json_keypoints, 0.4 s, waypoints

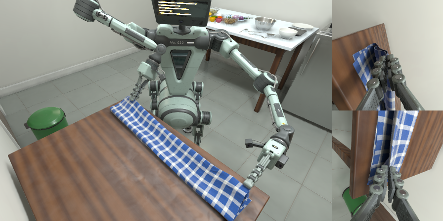R 443 -229 823, 47 -48 -74, 52 -53 67, 2. L 863 164 822, 69 -71 -11, 8 -8 99, 2. Camera 1164 -86 1339, -77 1 -63, -1 100 2
{"right": {"points": [385.9, -172.0, 911.4, 437.0, -223.7, 815.3, 448.2, -235.2, 829.9]}, "left": {"points": [779.7, 250.1, 835.2, 863.6, 163.6, 832.9, 862.0, 165.3, 811.4]}}

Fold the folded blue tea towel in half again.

{"right": {"points": [389.0, -168.5, 895.6, 440.9, -220.9, 800.4, 451.1, -231.5, 814.0]}, "left": {"points": [783.2, 255.5, 826.9, 866.5, 169.4, 814.6, 864.0, 172.1, 794.9]}}
